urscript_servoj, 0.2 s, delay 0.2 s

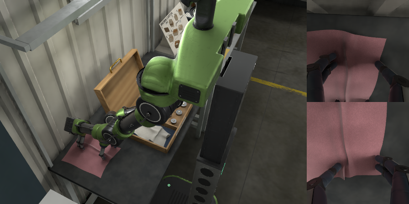R joints -37 13 65 36 -56 115, 446 119 17, 1 -1 -100, -5 -100 1, 80, tips 0 -48 146, 12 48 147, -12 49 147. L joints -5 29 41 42 -73 78, 600 107 17, 1 0 -100, -5 -100 0, 90, tips 0 50 147, 12 -59 147, -12 -57 147. Torso joints 812. Base. Camera -180 788 1357, 31 -62 -73, -89 -45 0
servoj([-0.6450, 0.2299, 1.1361, 0.6255, -0.9752, 2.0090]) # right
rq_move(94) # right
set_thumb([0.000, -0.048, 0.146]) # right
set_index([0.012, 0.048, 0.147]) # right
set_middle([-0.012, 0.049, 0.147]) # right
servoj([-0.0865, 0.5060, 0.7122, 0.7324, -1.2745, 1.3590]) # left
rq_move(72) # left
set_thumb([0.000, 0.050, 0.147]) # left
set_index([0.012, -0.059, 0.147]) # left
set_middle([-0.012, -0.057, 0.147]) # left
set_torso([0.812])
set_base([0.000, 0.000, 0.0000])

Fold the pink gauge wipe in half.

servoj([-0.6336, 0.2164, 1.1441, 0.6335, -0.9781, 1.9956]) # right
rq_move(99) # right
set_thumb([0.000, -0.047, 0.147]) # right
set_middle([-0.012, 0.047, 0.147]) # right
servoj([-0.0991, 0.5133, 0.6880, 0.7394, -1.2568, 1.3573]) # left
rq_move(74) # left
set_thumb([0.000, 0.052, 0.146]) # left
set_index([0.012, -0.055, 0.148]) # left
set_middle([-0.012, -0.053, 0.147]) # left
set_base([0.000, 0.000, -0.0003])
